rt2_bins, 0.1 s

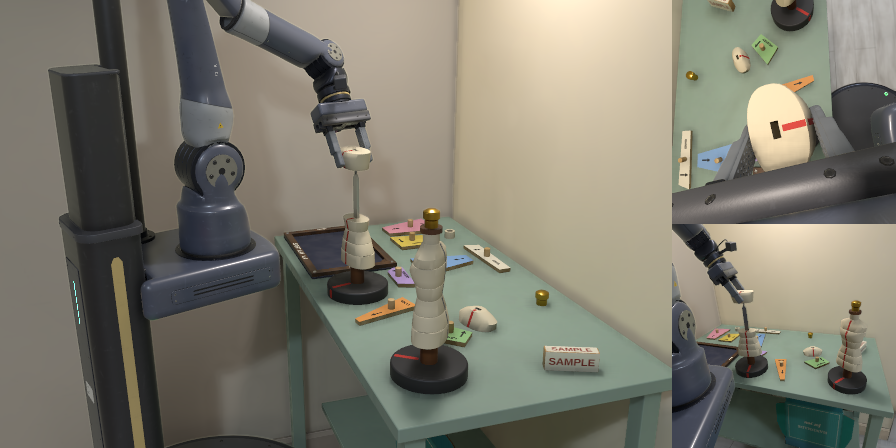R 324 -121 298, -4 -53 -85, -100 7 0, 56. Base. Camera -508 -1314 638, 52 79 -31, 83 -56 -2

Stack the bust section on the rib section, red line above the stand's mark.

0 128 128 124 128 128 128 139 128 128 128
